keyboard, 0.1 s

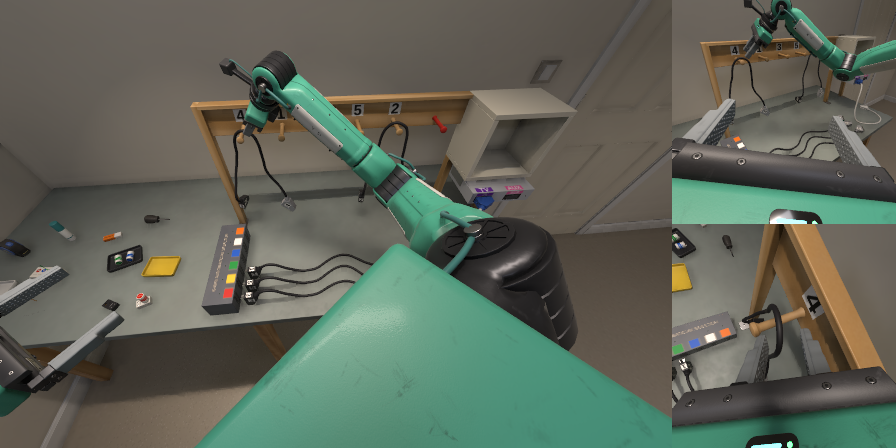R -238 348 669, -53 74 42, 17 -40 90, 38. L -352 333 153, 49 7 87, 86 16 -49, 110. Camera 803, 0 75 66, 100 0 0

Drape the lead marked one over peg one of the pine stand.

R> d3 r6 s19
